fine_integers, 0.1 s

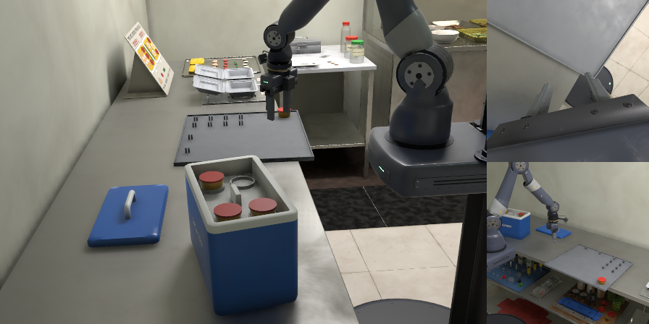R 385 -231 158, 1 -10 -100, -72 -70 6, 61. Base. Camera 541 1224 629, -3 -92 -39, -100 5 -4
38484,-23084,15798,28169,-11861,728,6084,0,0,0

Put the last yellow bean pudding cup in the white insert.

37754,-28650,14759,27498,-12957,815,6084,0,-13,0
